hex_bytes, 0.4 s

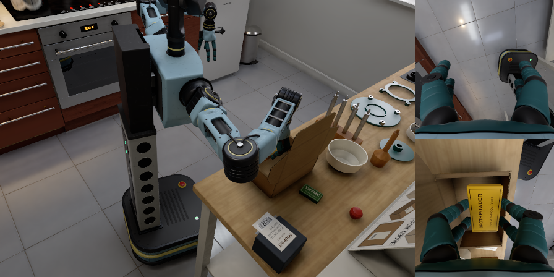R 289 766 801, -4 100 1, -59 -3 80, 46, tips 19 -31 131, 19 32 131, -19 32 131, -19 -31 131. L 54 774 1520, 0 100 0, 38 0 -93, 112, tips 19 66 131, 19 -66 131, -19 -66 131, -19 66 131. Base. Camera 906, 5 67 74, 100 -8 0

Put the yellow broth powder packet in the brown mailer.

7F07F681A8057FA7F4B7D800800800800800800800800800800800800800800800800800800000800800800800800800800800800800800800800800800
